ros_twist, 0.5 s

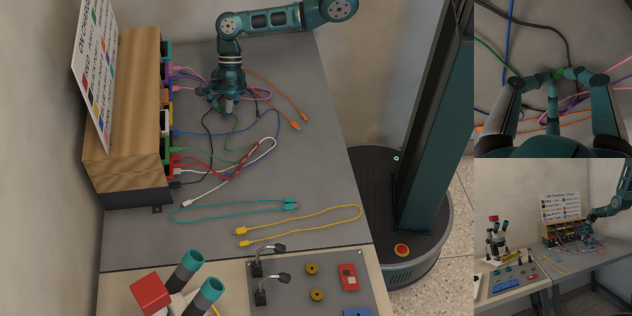R 480 101 21, 17 -5 -98, 24 -97 9, 22, tips 0 -14 153, 26 15 153, -12 7 153. Base. Camera 245 1081 1058, 13 -61 -78, -99 -14 -6

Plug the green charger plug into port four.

twist: {linear: {x: 0.000, y: -0.001, z: -0.015}, angular: {x: 0.08, y: 0.17, z: 0.00}}
gripper: {position: 0.022}
thumb: {thumb_x: 0.000, thumb_y: 0.000, thumb_z: 0.000}
index: {index_x: 0.000, index_y: 0.000, index_z: 0.000}
middle: {middle_x: 0.000, middle_y: 0.000, middle_z: 0.000}
cmd_vel: {linear: {x: 0.000, y: 0.000}, angular: {z: 0.000}}
